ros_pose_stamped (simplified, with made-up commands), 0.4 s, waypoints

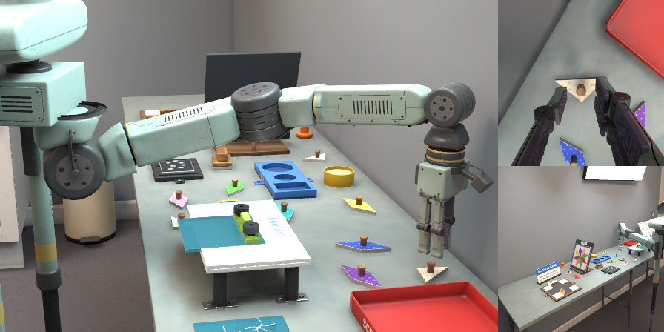R 894 -48 70, 0 -1 -100, -62 -79 0, 34. Base. Camera 685 -1289 589, -10 95 -30, 99 10 1
pose: {position: {x: 0.8939, y: -0.0484, z: 0.0697}, orientation: {x: 0.945, y: -0.326, z: 0.002, w: 0.002}}
gripper: {position: 0.0342}
base: {forward: 0.0000, left: 0.0000, turn_left: 0.000}

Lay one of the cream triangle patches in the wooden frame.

pose: {position: {x: 0.8869, y: -0.0427, z: 0.0391}, orientation: {x: 0.954, y: -0.301, z: 0.002, w: 0.002}}
base: {forward: -0.0005, left: 0.0003, turn_left: 0.000}
